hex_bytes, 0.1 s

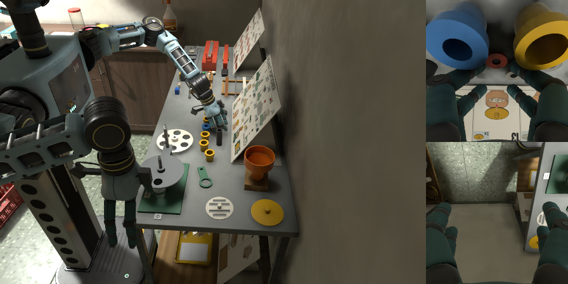R -162 484 359, 0 100 0, 6 0 100, 112, tips 19 -66 131, 19 66 131, -19 66 131, -19 -66 131. L 39 749 1006, 41 91 -2, 6 0 100, 29, tips 19 23 131, 19 -22 130, -19 -22 131, -19 22 131. Base. Camera 1631, 0 64 77, 100 0 0

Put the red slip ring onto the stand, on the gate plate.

8008008008008008000008008008008008008008008008008008008007DC8017B2800800800B15800800800800800800800800800800800800800800800
